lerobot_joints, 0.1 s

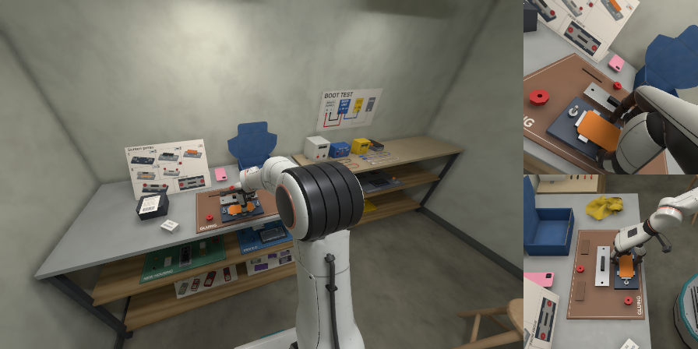R joints -4 16 109 -7 21 -2, 684 68 45, -1 1 -100, 100 5 0, 39, tips 22 28 176, 22 114 177, 9 64 89, -14 61 80, -31 59 72. Torso joints 391. Camera 27 135 677, 81 -21 -55, -25 -97 0
{"j1.pos": -4.3, "j2.pos": 16.0, "j3.pos": 109.1, "j4.pos": -6.6, "j5.pos": 20.9, "j6.pos": -2.3, "grip.pos": 29, "thumb_x.pos": 21.6, "thumb_y.pos": 28.0, "thumb_z.pos": 176.3, "index_x.pos": 21.5, "index_y.pos": 113.9, "index_z.pos": 177.3, "middle_x.pos": 9.3, "middle_y.pos": 63.7, "middle_z.pos": 88.7, "ring_x.pos": -14.2, "ring_y.pos": 60.9, "ring_z.pos": 79.6, "little_x.pos": -31.2, "little_y.pos": 59.1, "little_z.pos": 72.0, "t1.pos": 391.1}

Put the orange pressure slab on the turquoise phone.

{"j1.pos": -4.3, "j2.pos": 15.8, "j3.pos": 108.7, "j4.pos": -6.8, "j5.pos": 21.8, "j6.pos": -2.6, "grip.pos": 30, "thumb_x.pos": 21.5, "thumb_y.pos": 27.7, "thumb_z.pos": 176.2, "index_x.pos": 21.4, "index_y.pos": 116.8, "index_z.pos": 177.4, "middle_x.pos": 9.3, "middle_y.pos": 63.7, "middle_z.pos": 88.7, "ring_x.pos": -14.3, "ring_y.pos": 61.2, "ring_z.pos": 79.4, "little_x.pos": -30.5, "little_y.pos": 58.8, "little_z.pos": 72.5, "t1.pos": 391.0}
